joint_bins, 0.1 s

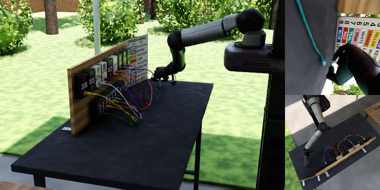R joints 11 107 -62 65 -5 -40 10, 568 -485 35, 14 -76 -63, 98 19 0, 8, tips 18 31 106, 18 63 108, 6 43 74, -10 40 66, -21 39 60. Torso joints 905. Base. Camera 82 1642 645, 26 -92 -31, -96 -27 0

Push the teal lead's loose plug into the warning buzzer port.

128 128 128 128 128 128 128 20 128 128 128 128 128 128 128 128 128 128 128 128 128 128 128 128 128 128 128
